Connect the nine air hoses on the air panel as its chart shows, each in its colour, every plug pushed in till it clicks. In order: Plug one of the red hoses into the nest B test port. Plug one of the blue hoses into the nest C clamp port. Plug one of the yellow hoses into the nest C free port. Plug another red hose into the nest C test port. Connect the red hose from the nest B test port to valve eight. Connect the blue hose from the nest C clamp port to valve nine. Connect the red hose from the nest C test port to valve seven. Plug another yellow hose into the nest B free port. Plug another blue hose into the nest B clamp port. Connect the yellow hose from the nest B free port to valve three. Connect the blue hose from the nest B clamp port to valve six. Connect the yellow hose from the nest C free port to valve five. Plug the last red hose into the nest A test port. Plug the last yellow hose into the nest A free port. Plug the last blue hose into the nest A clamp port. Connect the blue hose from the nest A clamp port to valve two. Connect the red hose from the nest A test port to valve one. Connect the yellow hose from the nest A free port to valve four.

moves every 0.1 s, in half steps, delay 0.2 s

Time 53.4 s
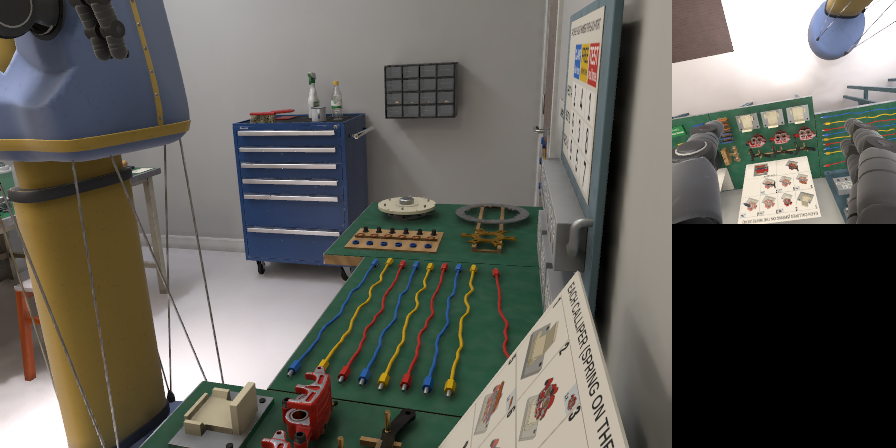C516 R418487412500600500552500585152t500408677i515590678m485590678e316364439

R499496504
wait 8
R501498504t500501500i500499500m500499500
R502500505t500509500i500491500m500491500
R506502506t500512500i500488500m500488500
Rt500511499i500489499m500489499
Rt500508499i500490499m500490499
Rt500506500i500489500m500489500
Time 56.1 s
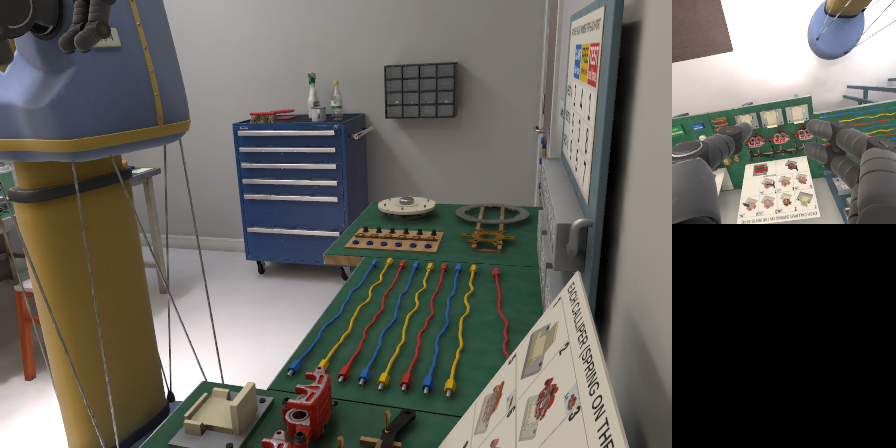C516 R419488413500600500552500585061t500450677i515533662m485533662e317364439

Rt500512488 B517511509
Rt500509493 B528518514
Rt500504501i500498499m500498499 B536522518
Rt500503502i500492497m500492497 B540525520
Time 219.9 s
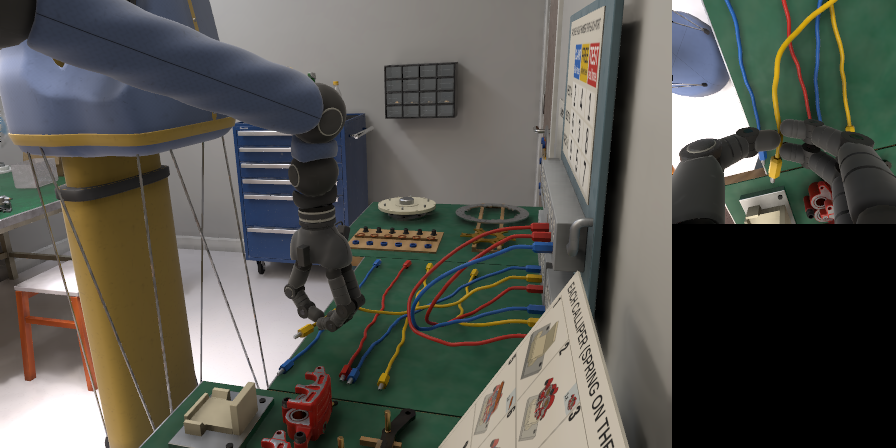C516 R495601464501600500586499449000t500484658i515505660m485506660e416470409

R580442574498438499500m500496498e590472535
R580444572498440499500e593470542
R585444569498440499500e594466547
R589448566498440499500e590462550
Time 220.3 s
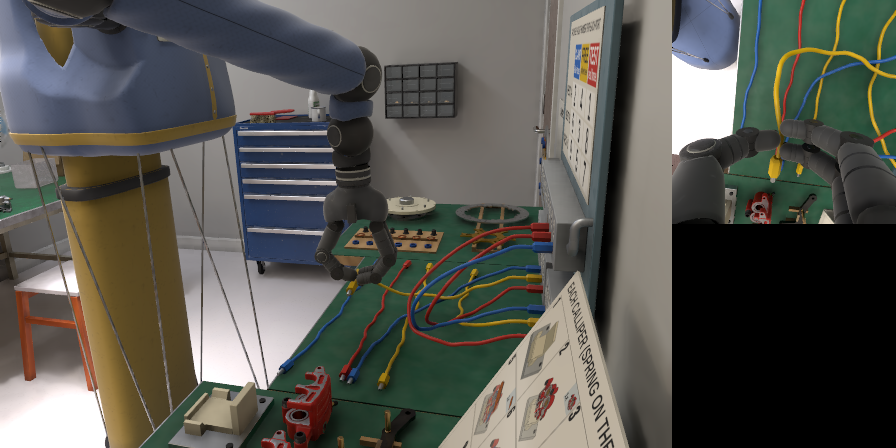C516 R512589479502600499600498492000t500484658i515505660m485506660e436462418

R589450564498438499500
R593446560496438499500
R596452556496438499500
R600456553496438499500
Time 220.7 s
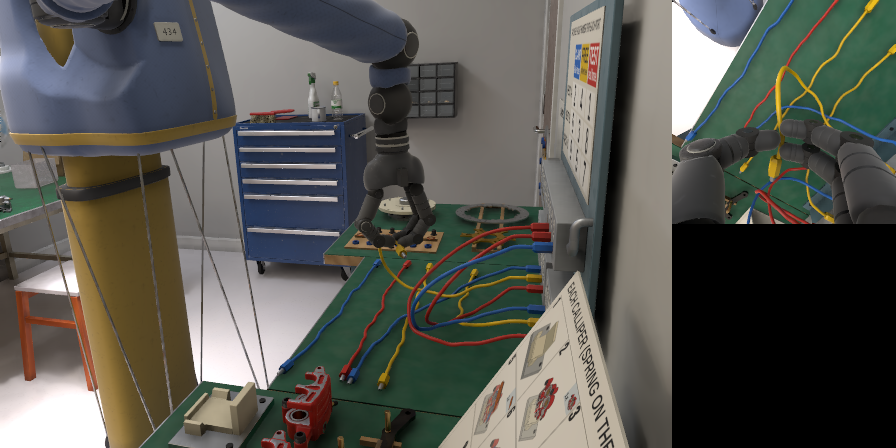C516 R531577493503600499593498538000t500484658i515505660m485506660e455454430

R601456550497438497500e575466568
R602460548497436497500e572462571
R601462545496436499500e572466577
R594474539496438499500e563478572
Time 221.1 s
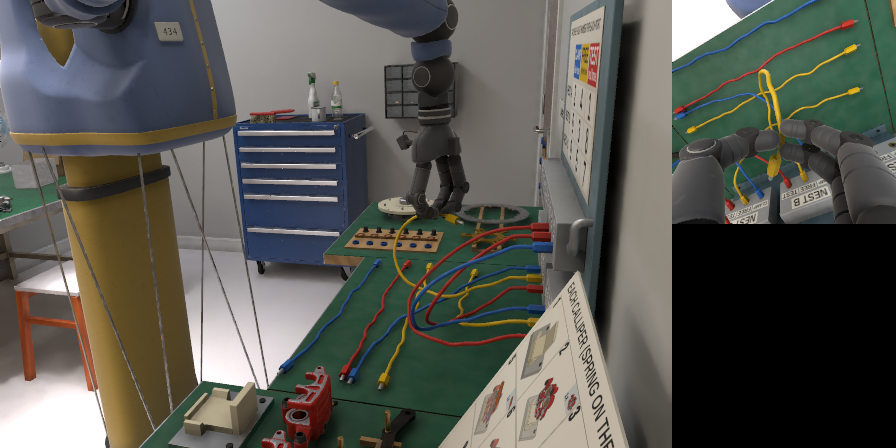C516 R553569504504600498566499575000t500484658i515505660m485506660e472446445

R585486529496444499500e554486567
R562496516497458497500e538494548
R540504508497474497500
R524504498499488497500
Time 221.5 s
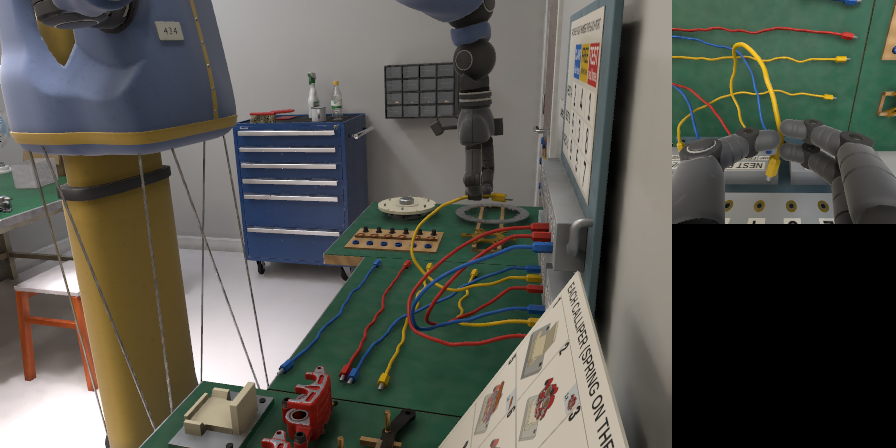C516 R573564511504600498528500596000t500484658i515505660m485506660e483442459

R518504496
R511500498
hold
R501496503
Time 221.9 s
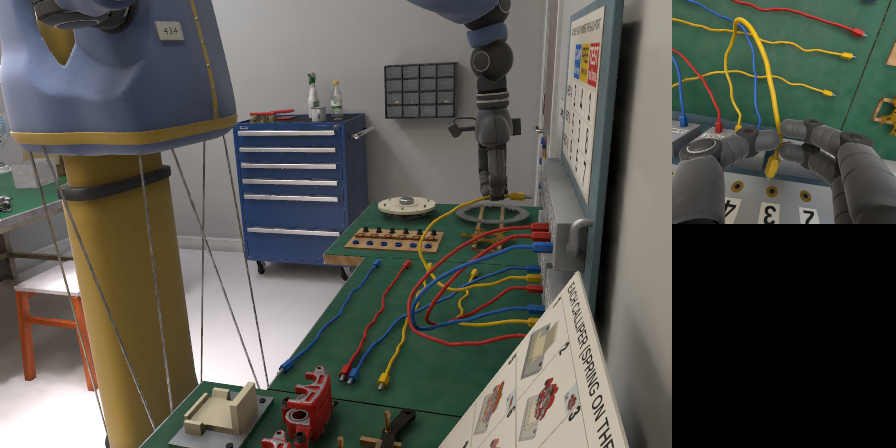C516 R578566510505600498520501598000t500484658i515505660m485506660e485442461

hold
hold
R499498504
hold
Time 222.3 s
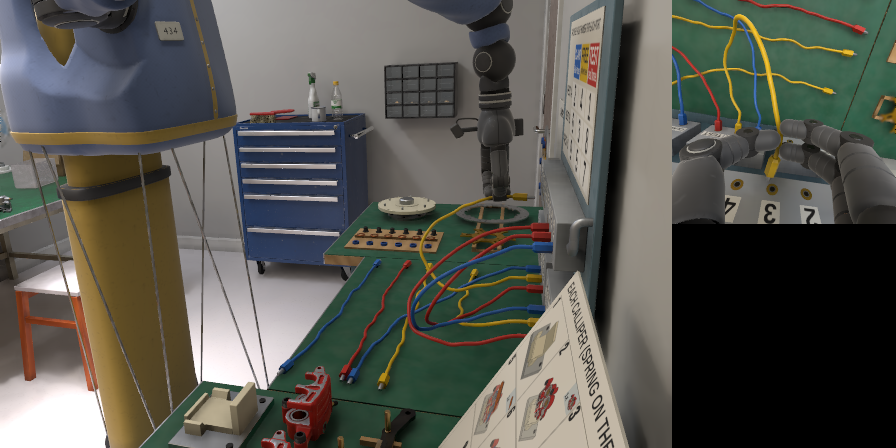C516 R579566510506600498520501598000t500484658i515505660m485506660e485442461

hold
hold
R501496503498492499500
R504496501498484499500
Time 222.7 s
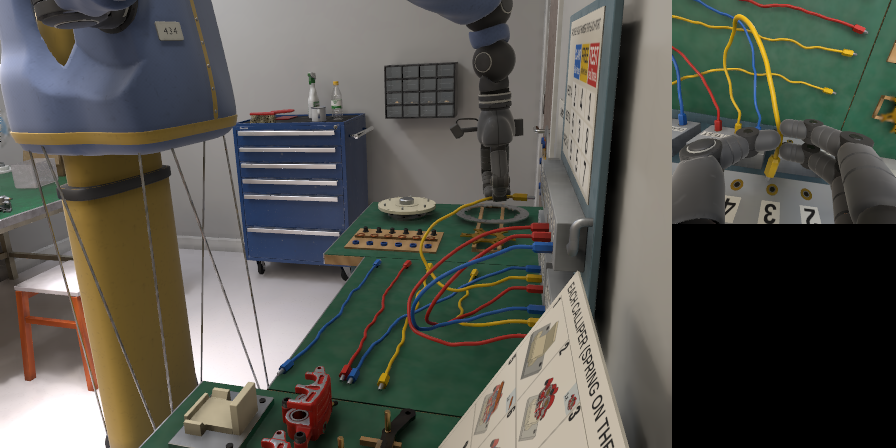C516 R579566510506600498520501598000t500484658i515505660m485505660e485442461

R506496500498482499500
R507498498499484502500
R507498498499490502500
R506496500
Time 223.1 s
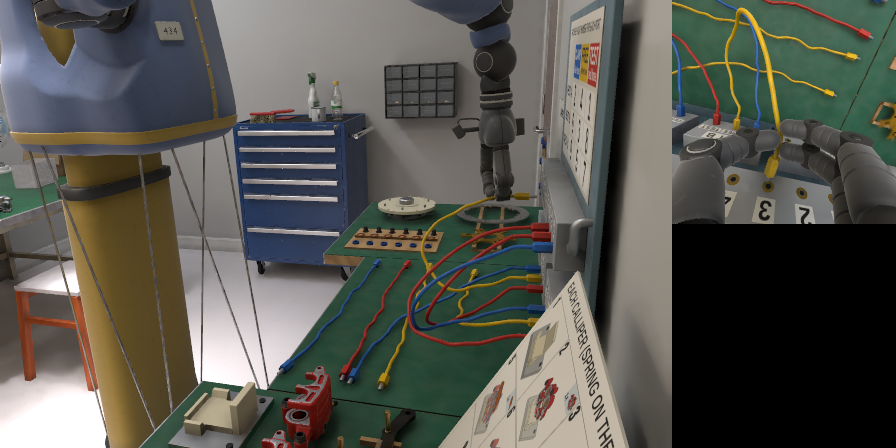C516 R580565510506600498510501600000t500484658i515505660m485505660e486441463

R506496500
R506496500
R506498500
R504498499
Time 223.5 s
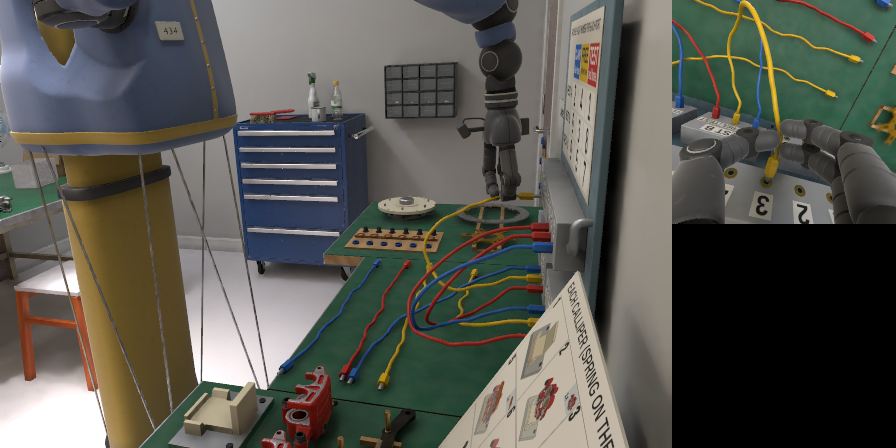C516 R582565509505600498507502600000t500484658i515505660m485505660e487441464

R502498501
hold
hold
R508498501
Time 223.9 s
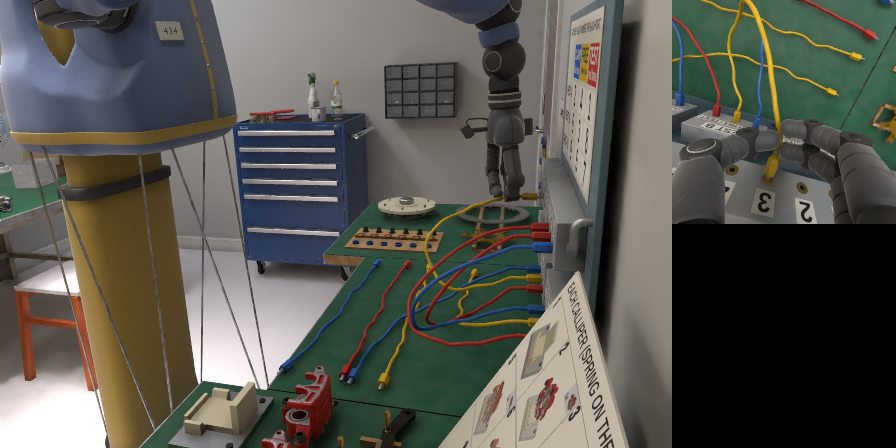C516 R583566509505600498507502600000t500484658i515505660m485505660e487442464

R518498498
R522500497
R524500498499498497500
R527500497
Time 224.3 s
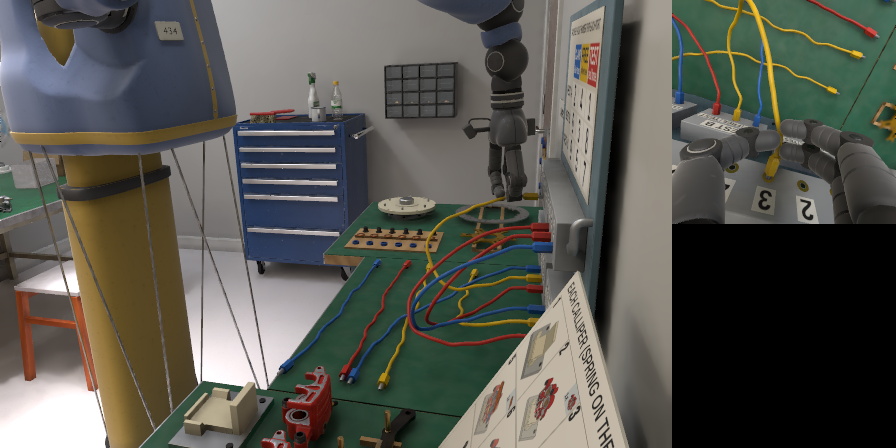C516 R585566508505600498507502600000t500485658i515505660m485505660e488442466

R527498495t500505498
R521496495m500496499
R514494497i500494496
R514492497500500500500
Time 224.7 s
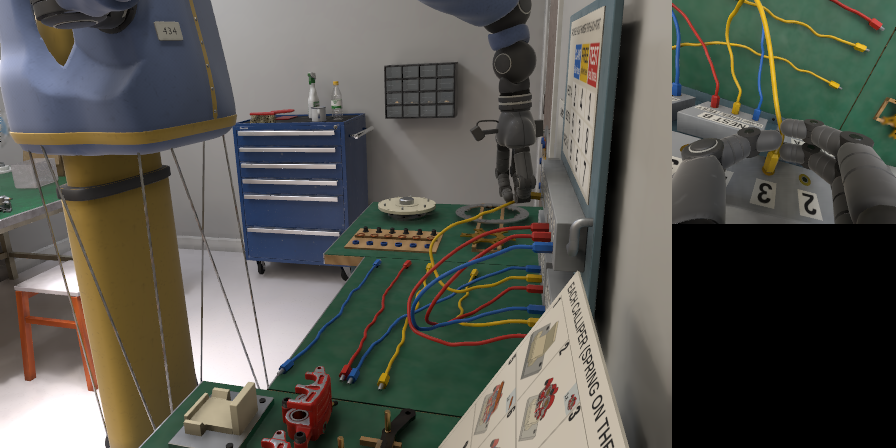C516 R589567508506600498506502600000t500487658i515506662m485506660e490444469

Rt500503498m500494498
hold
hold
Rt500503499i500494496
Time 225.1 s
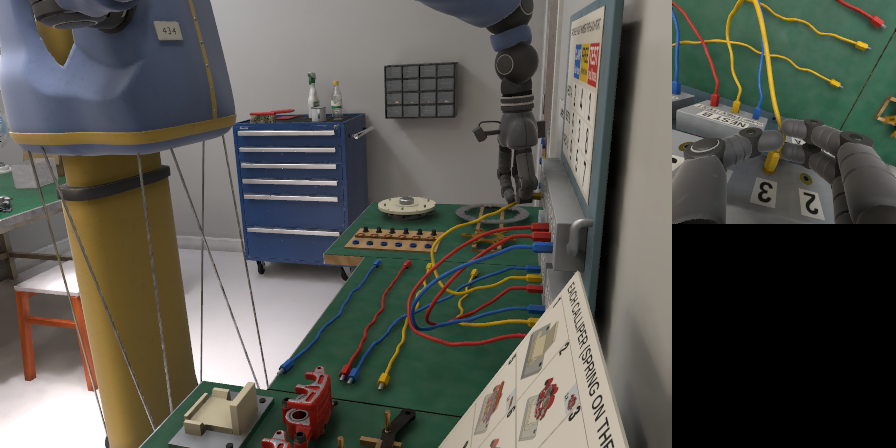C516 R589567508506600498506502600000t500488657i515505662m485507660e490444469

hold
hold
hold
hold
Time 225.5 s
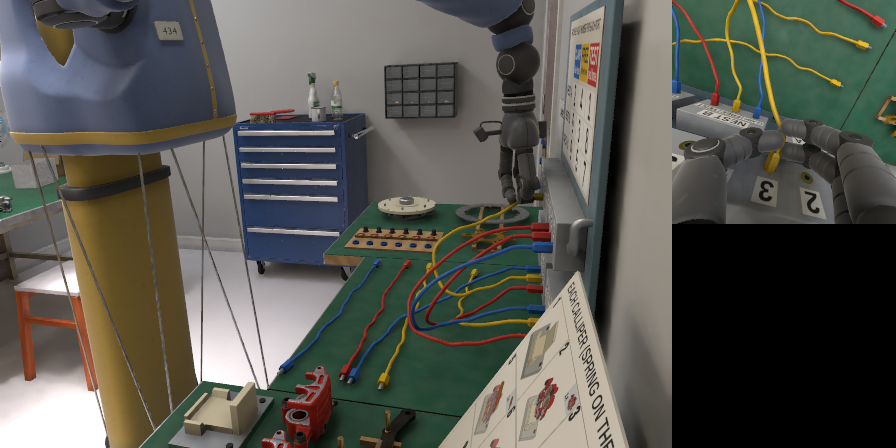C516 R589567508506600498506502600000t500488657i515505662m485507661e490444469

R511492498i500494496
R513492498
R516492497
R516492497
R516492497
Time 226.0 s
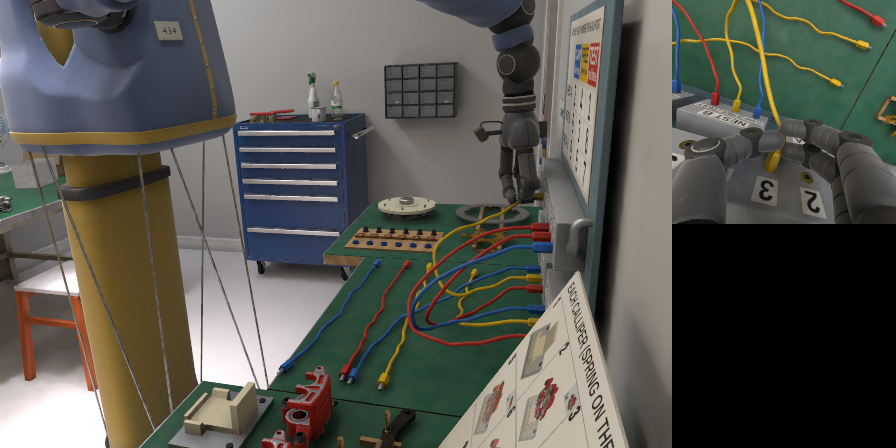C516 R590567508506600498506502600000t500489657i515505662m485507661e491444469

hold
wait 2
R509490499
R504490501
R499492502
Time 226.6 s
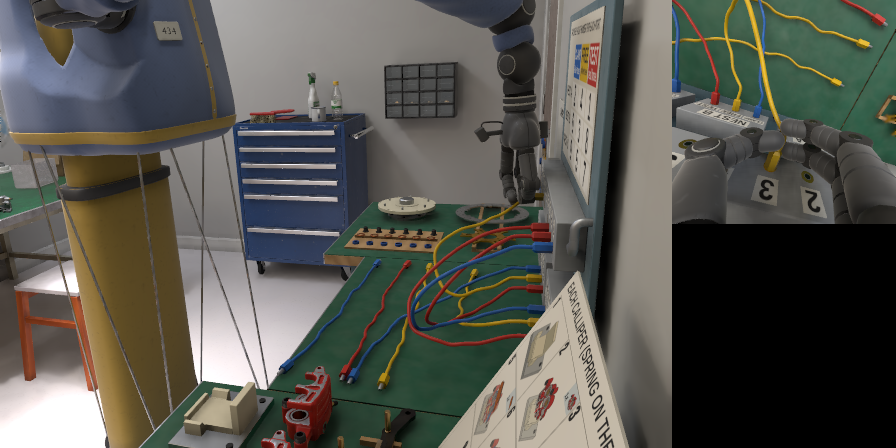C516 R590567508506600498506502600000t500489657i515505662m485507661e491444469

R495490502
R494490506
R494492506
R494494506
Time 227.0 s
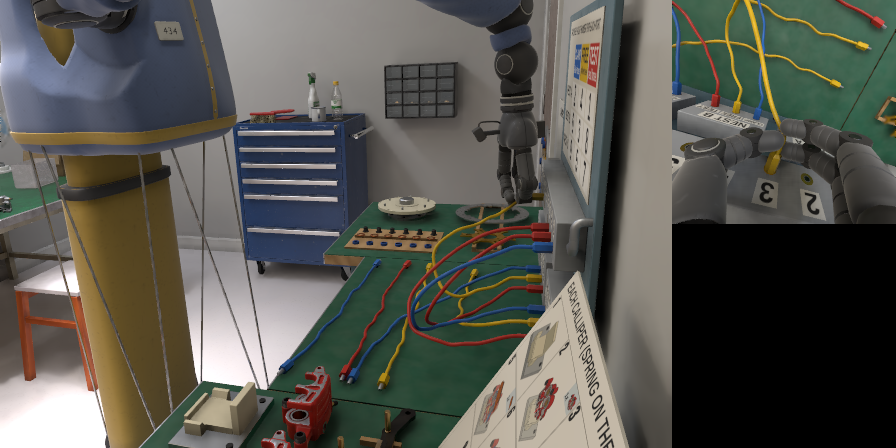C516 R588567508506600498506502600000t500488657i515504662m485506661e490444468

R494494506
hold
R494494504
hold
hold
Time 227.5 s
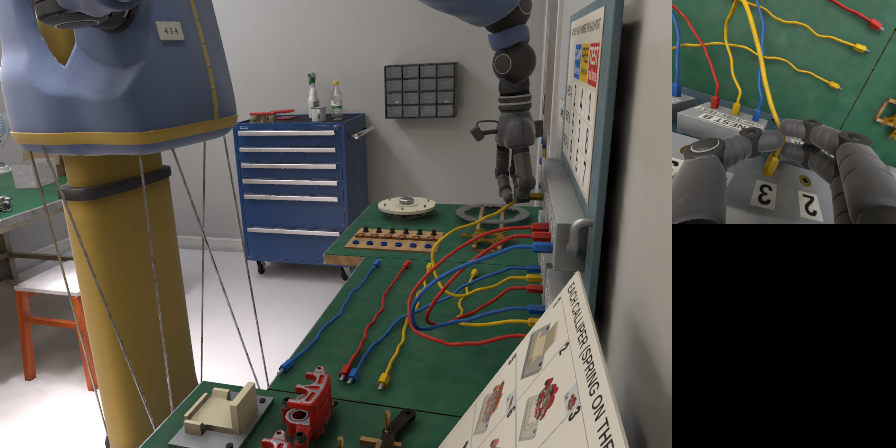C516 R587567508506600498506502600000t500488657i515504662m485506661e489443467

R499492504
R501490504t500499500i500502498m500501498
R499486504t500490501i500514499m500513499
R496480505t500484502i500520499m500521499
R494474504t500485501i500521500m500518499
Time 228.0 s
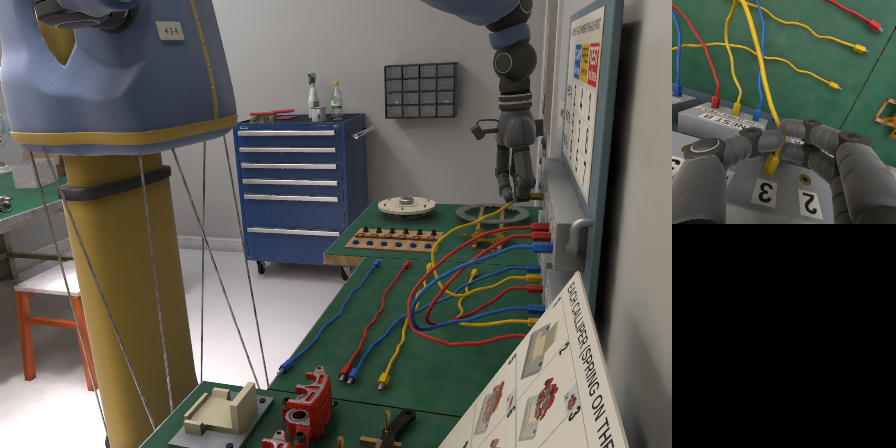C516 R588566508505600498506502600000t500487657i515505661m485508662e489443467

R488472504500502500500t500491500i500513500
R473460505500508500500t500497500
R454452503500516500500m500502500
R423472485502534501500e454490440
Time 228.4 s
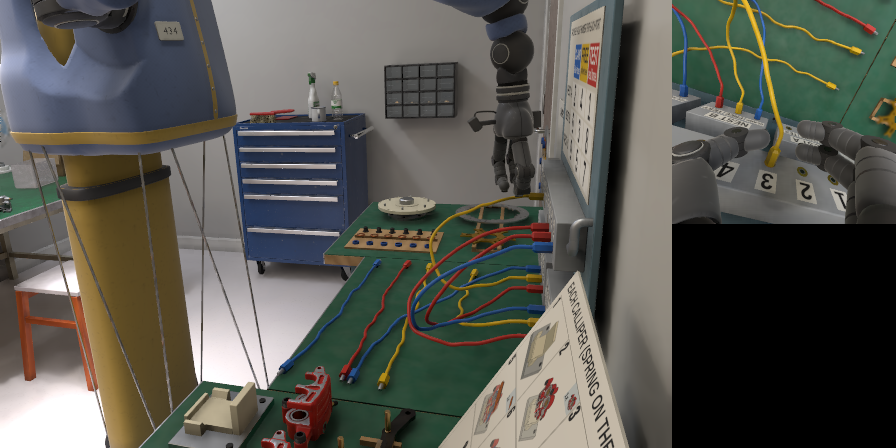C516 R585561508506600498507502600034t500471659i515527660m485527660e487439464

R393506465506552502500e439486427
R383532453506556502500e431502420
R386544452503554503500e433526422
R387556453505552504500e432550424
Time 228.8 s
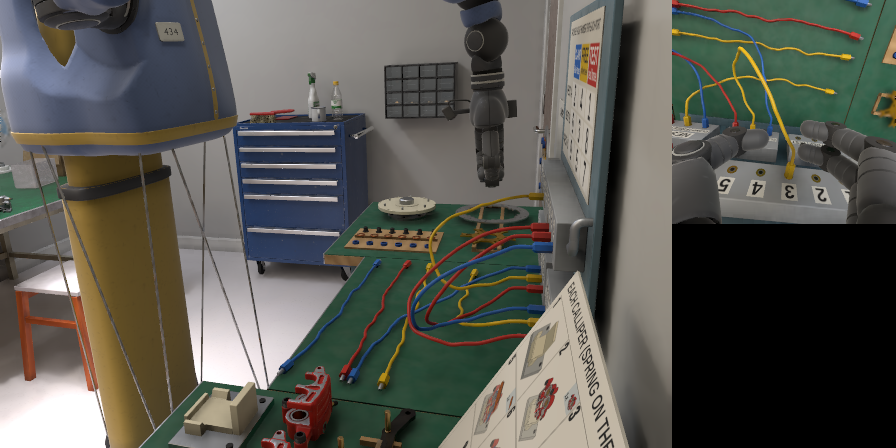C516 R568558503506600498535500594035t500471659i515528660m485528660e474436449

R391556454505550504500e427546426
R391556454503548503500
R391554454501548503500
R390554451501548503500
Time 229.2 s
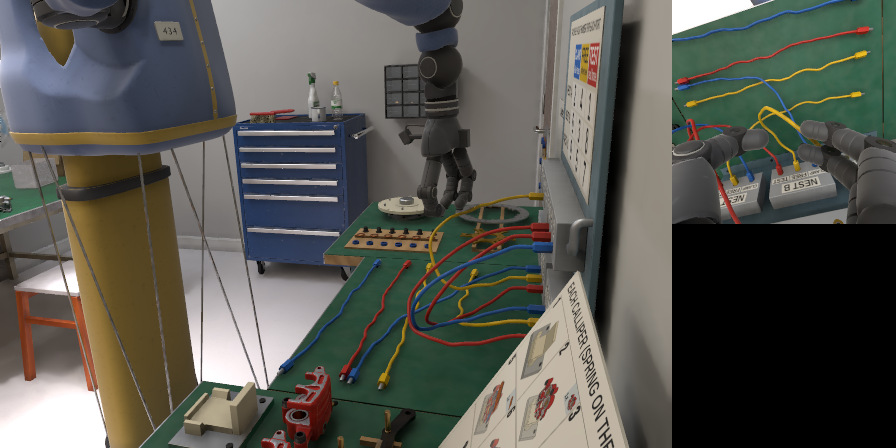C516 R544570492504600499568498574035t500471659i515528660m485528660e458445432

R393556450504548501500e409546439
R395558449504550501500e409544446
R398558446501550503500e412544451
R402564441501550503500e409544456
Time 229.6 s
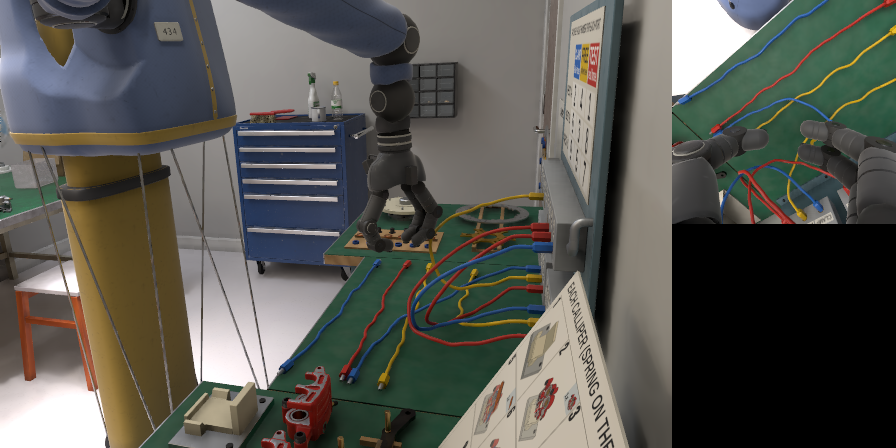C516 R521582481503600499589497545035t500471659i515528660m485528660e439454419

R411568436501550503500
R431564426501548503500
R450564426501544503500
R474548442500532500500
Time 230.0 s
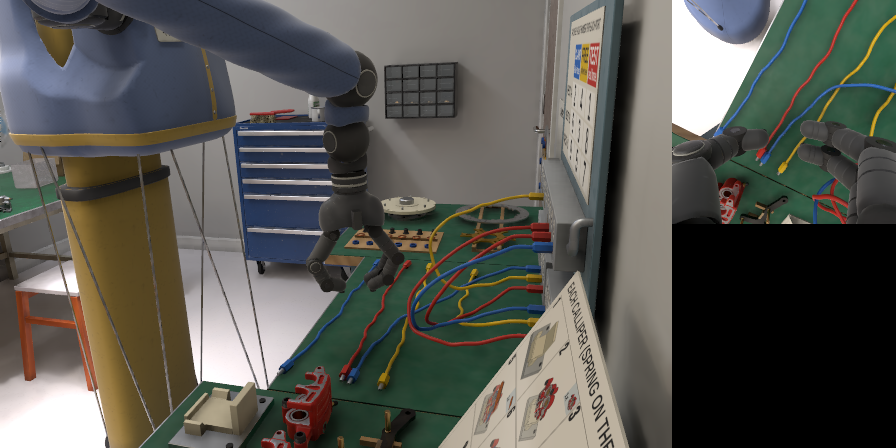C516 R502596467501600500600499509035t500471659i515528660m485528660e421463411

R490528462500520500500e472530494
R498510482500510500500
R498502495
hold
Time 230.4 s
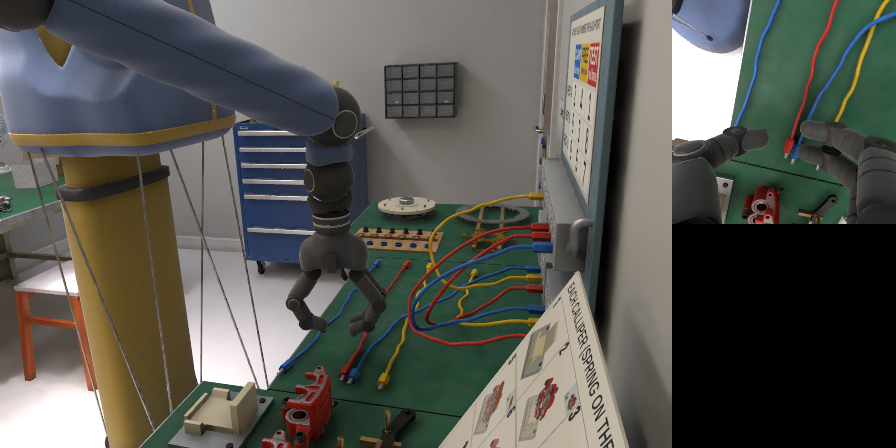C516 R497606455500600500599500487035t500471659i515528660m485528660e414469409

hold
hold
R506502500497506501500t500505500i500496500m500496500
R513510498497510501500t500506500i500489500m500490500
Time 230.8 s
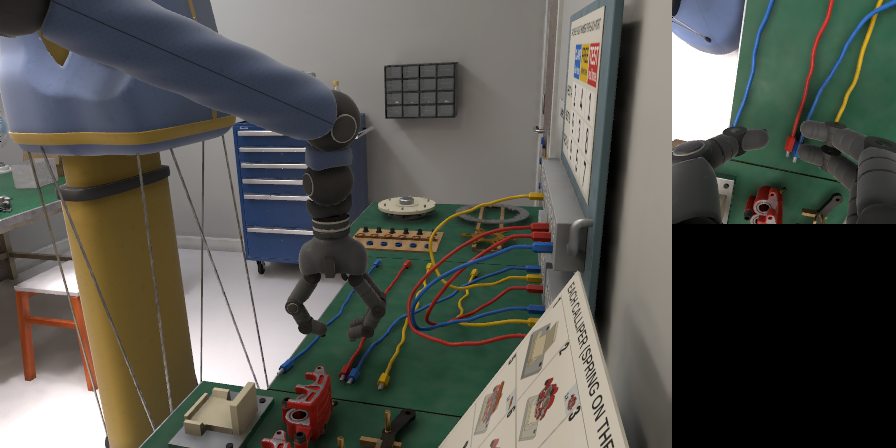C516 R496606455500600500599500487035t500471659i515528660m485528660e413469409

R521518495497516501500i500495500m500494501
R527524491497520501500t500503500i500495500m500495500
R529528491496522501500t500502500i500497500m500496500
R524530494496520501500t500503500
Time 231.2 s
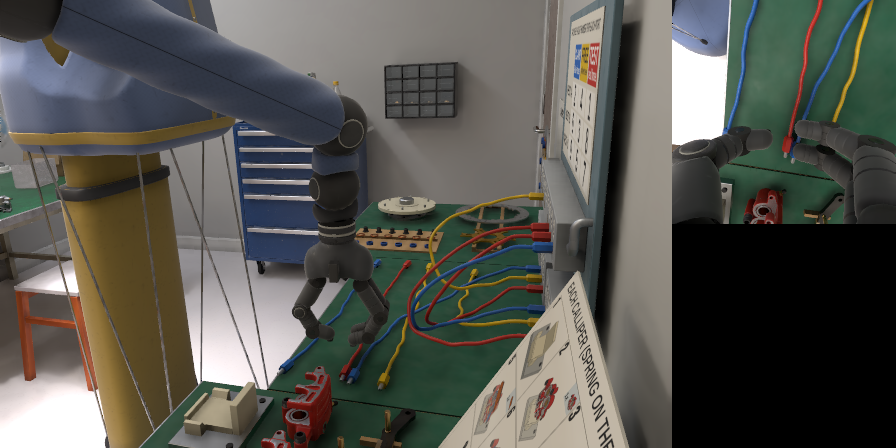C516 R500610454499600499597500478022t500476659i515521660m485521660e418472411

R517530495496512499500t500504500m500498500
R510526497498506499500t500501498i500498499m500498499e514516507
R502520501t500504497i500495498m500496498e512512507
R501510503t500501499i500499499m500499499
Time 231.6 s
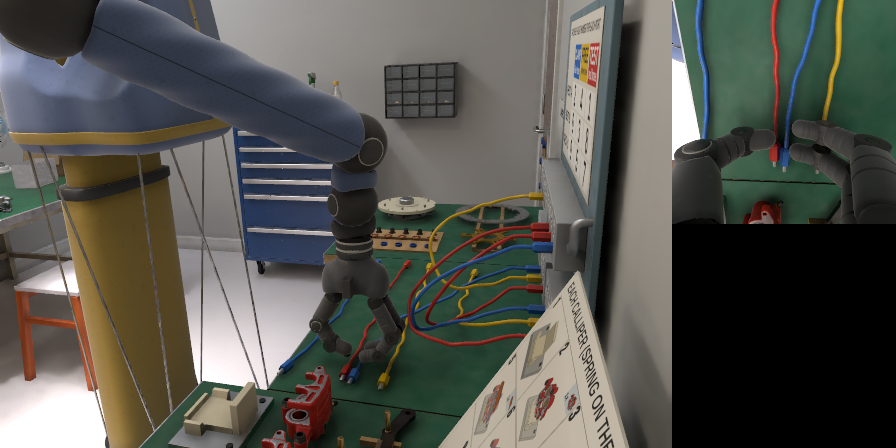C516 R505617452498600497594500466016t500480659i515518660m485517660e423477413

R499504504t500503499i500498499m500498499
Rt500500502i500502501m500502501
hold
Rt500499503
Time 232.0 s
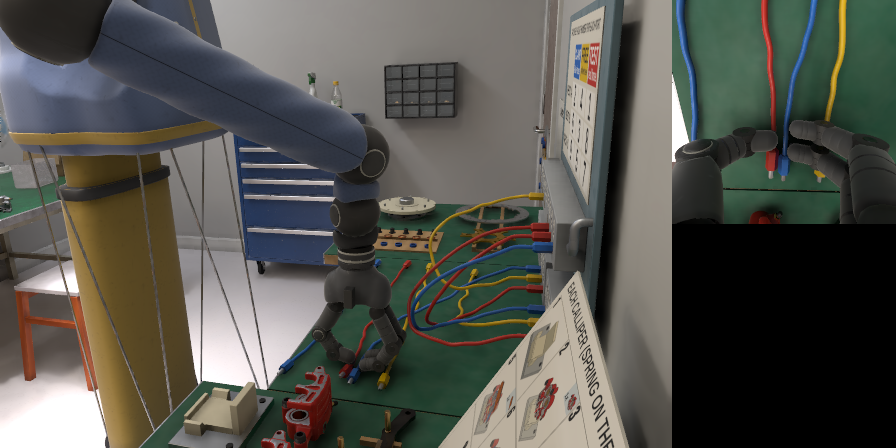C516 R505619452498600497594501466011t500482656i515515659m485515659e423477413

Rt500498503
R501500503t500502502i500497500m500497500
Rt500504501i500495500m500496500
R501502503t500499501m500495500
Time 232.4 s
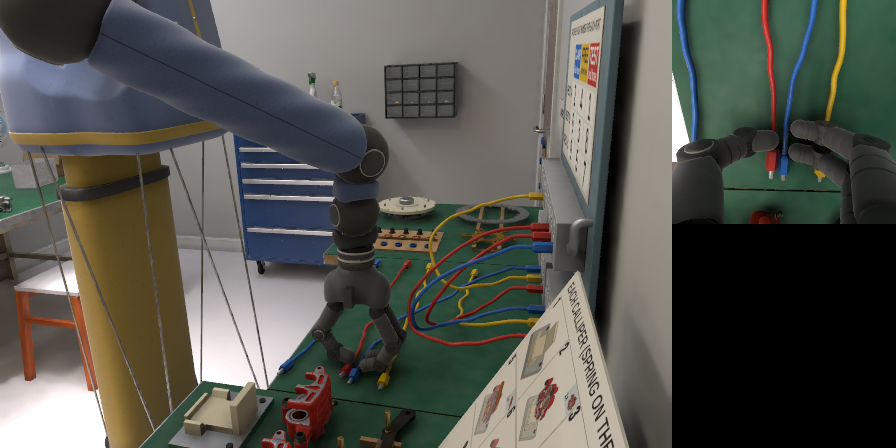C516 R505619452498600497594500466012t500482658i515517660m485517660e423477413

Ri500495500m500495500
Ri500495500m500495500
Ri500495500m500495500
Ri500495500m500495500
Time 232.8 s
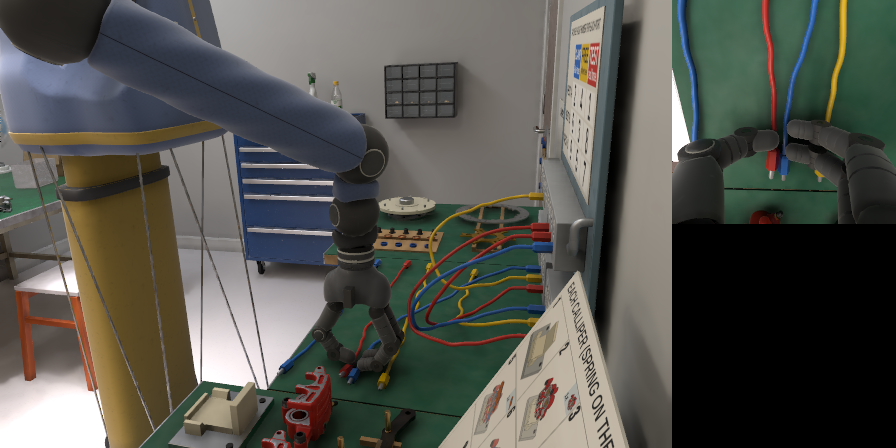C516 R505619452498600497594501466007t500482657i515511660m485511660e424477413

Ri500495500m500495500
Ri500495500m500495500
Rt500501501i500500499m500499499
Rt500504500i500499499m500498498
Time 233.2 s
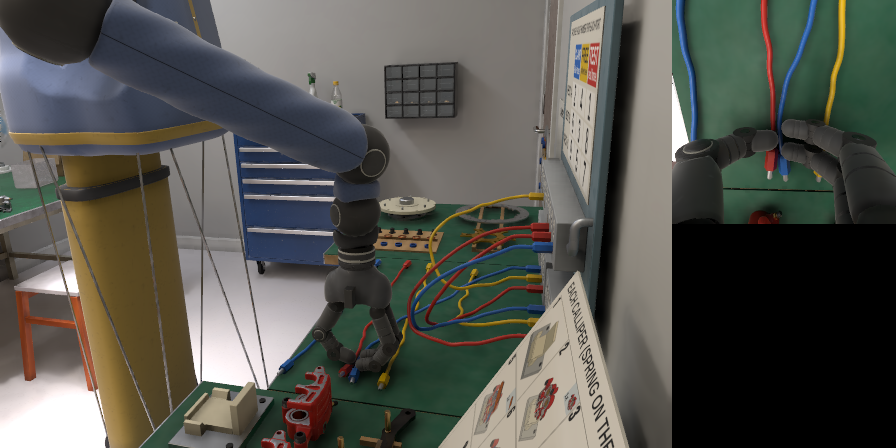C516 R505619451498600497594501466002t500482657i515505660m485507661e424477413

Rt500506499i500498498m500496497
Ri500497499
R499498504
R497494503t500505499m500496498
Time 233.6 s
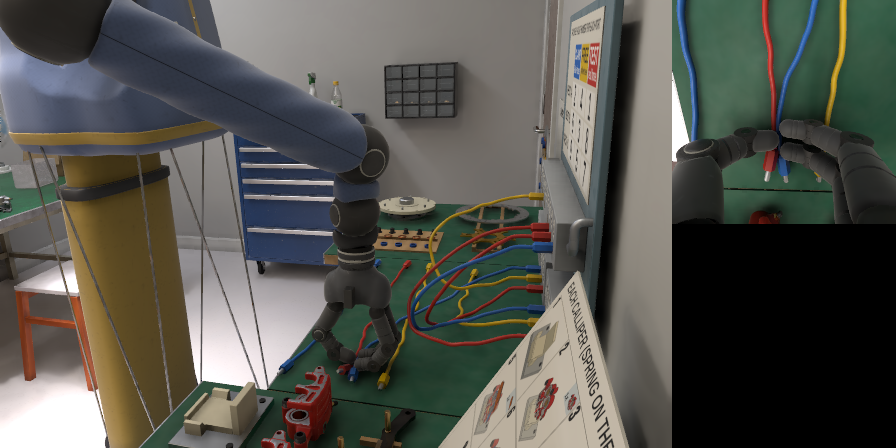C516 R505619452498600497594501466000t500483657i515503659m485506660e423477413

R492484505501502498500i500499500m500495498
R486472508t500504499i500498500
R482462508503500499500m500495498
R478458507504500499500t500504499
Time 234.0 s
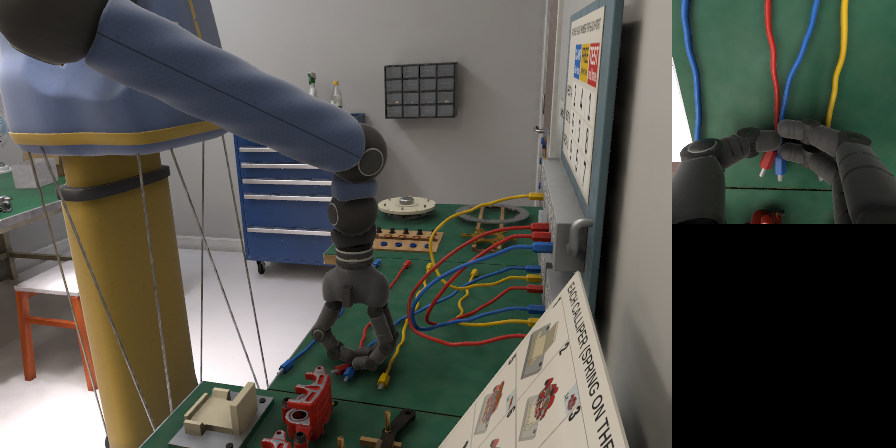C516 R503617452499600497594500465000t500486657i515502658m485505660e421476412

R481464506503500499500i500498499m500496498
R487474506503500499500
R494486506m500496498e493488495
Re502496501
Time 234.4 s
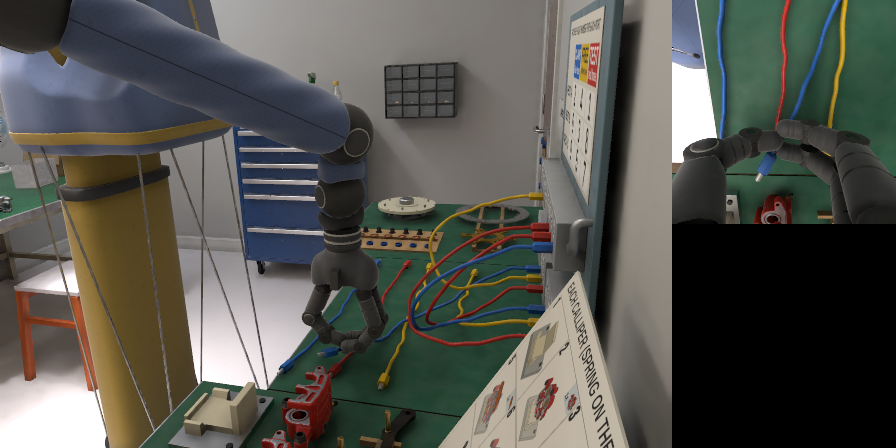C516 R500610453500600499594500465000t500488658i515501659m485504660e415473410

R499496504m500496498
R499496502
Rm500496498
hold
